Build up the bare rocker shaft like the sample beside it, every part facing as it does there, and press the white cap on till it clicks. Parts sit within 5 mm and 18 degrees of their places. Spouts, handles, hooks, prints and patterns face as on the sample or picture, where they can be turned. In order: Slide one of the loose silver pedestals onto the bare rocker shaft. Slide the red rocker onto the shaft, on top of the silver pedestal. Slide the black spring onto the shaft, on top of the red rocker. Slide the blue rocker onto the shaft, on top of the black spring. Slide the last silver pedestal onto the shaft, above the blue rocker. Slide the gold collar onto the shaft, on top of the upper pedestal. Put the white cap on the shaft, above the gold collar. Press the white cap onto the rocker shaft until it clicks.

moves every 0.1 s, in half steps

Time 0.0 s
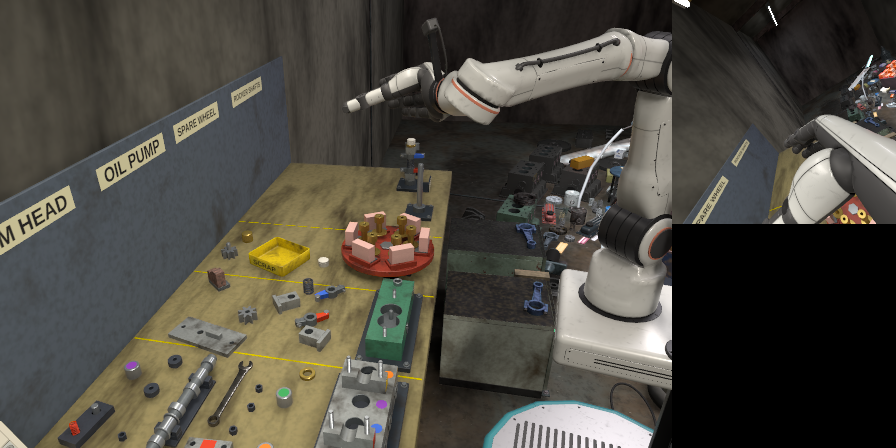C528 R519567508418532548550497586136t521485675i530648677m506649678r482650673l460647646e651552490

R503498503
Ri499500500m500497500
Ri497500500m500473498r500485502l500497502
Ri494500500m501438479r501441491l502469509
Ri493500499m502423446r502416458l509424494
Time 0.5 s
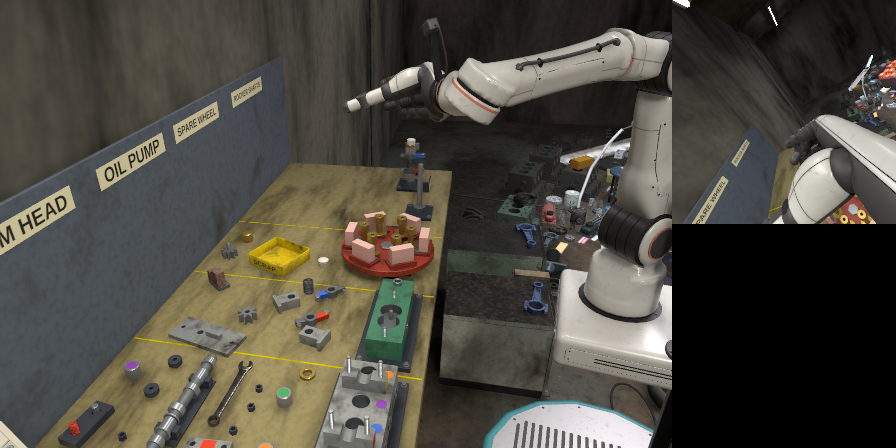C528 R519567509418532548550497586127t521485675i527648677m506618674r482627674l461638650e651552490

Rm503444439r503429424l511413454
Rm502476456r501467433l506445432
Rm501495483r501494465l502484452
Rm500498491l499503479
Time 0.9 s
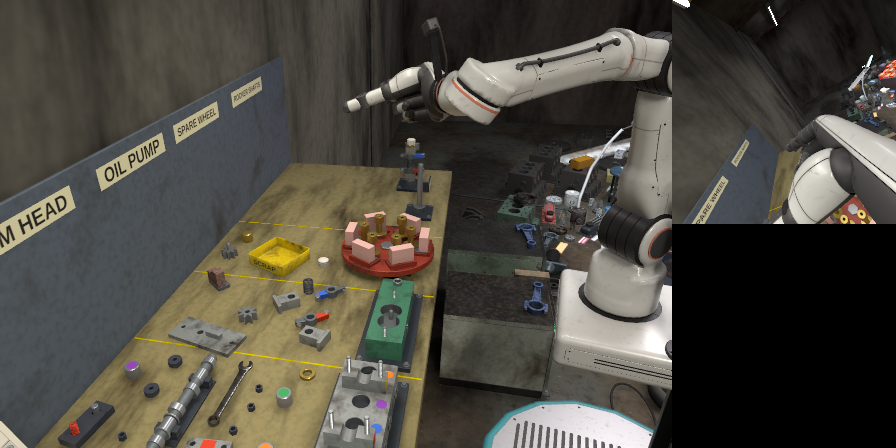C528 R519567509418532548550497586097t521484675i522643678m509562612r485557596l469554591e651552490

Ri499501500m500500494r501501498l501501494
R500504500t500506501i499496500m500500495l501501495
R497512495497500497500t500511501i500490500
R490528487495500493500t500513501i500488500r500500499
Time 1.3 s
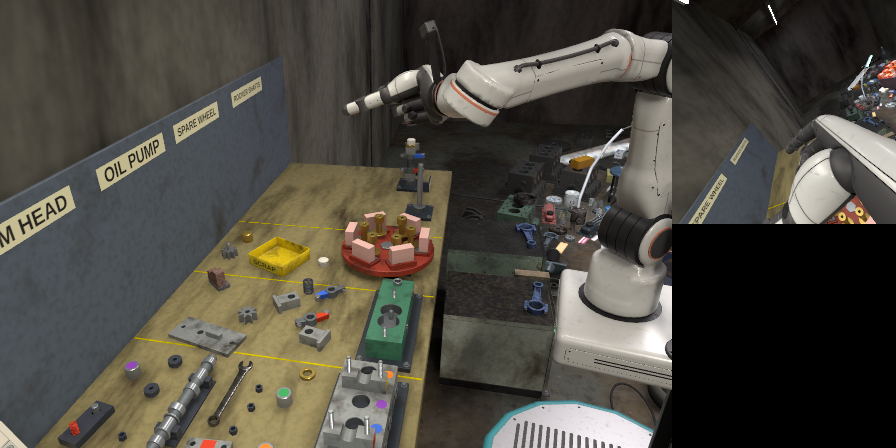C528 R518569507419533548550498586084t522493676i521635678m509562606r486557594l470555585e650552490

R483544480495500490500t500513500i500489500
R476560472493500486500t500512500i500488500
R472572465491500482500t500512500i500488500
R469578463490500481500t500513500i500489500
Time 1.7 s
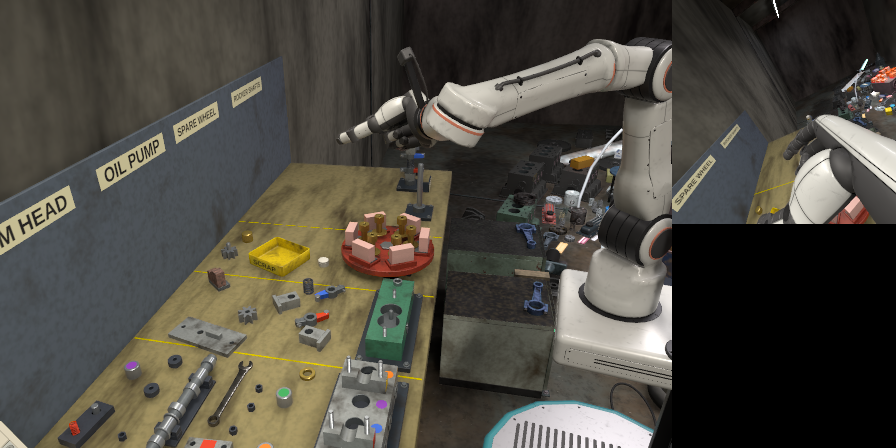C528 R513583501424545546551497586062t522508677i521620678m509562606r486557594l470555585e642554486

R468584460488500480500t500512500i500488500
R468584460488500480500t500511500i500488500
R467582462488498480500t500510500i500488500
R469580463487498481500t500510500i500495500
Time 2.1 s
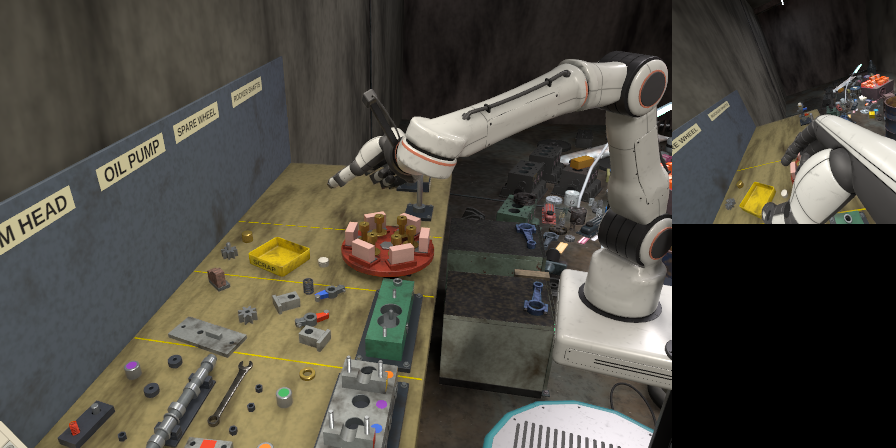C528 R506603491432560543551496586041t522522677i522606678m509562606r486557594l470555585e630558480

R467580462487498481500t500510500i500495500
R467580462489498482500t500501500i500495500
R469580463487498481500t500510498i501483497m500500497r500500497l500501497
R469582463487496481500t500503500i500498500m500501500r500499500l501500500
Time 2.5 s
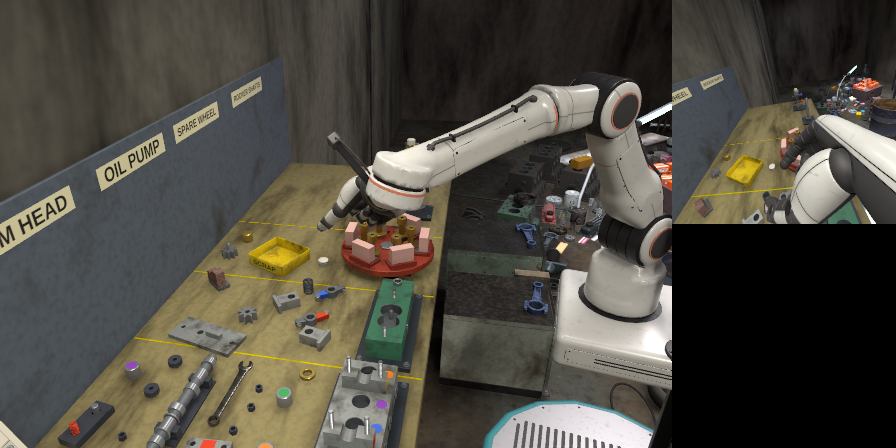C528 R499620483440571538550497586031t522528676i522599678m509562605r486557593l470556584e617566473

R469580463487496481500t500508499i500494499m500500499r500500499l501500500
R469580463487496481500t500499501i499507501m500500502r500500502
R467580464486496483500l500500501
R469582466487496484500
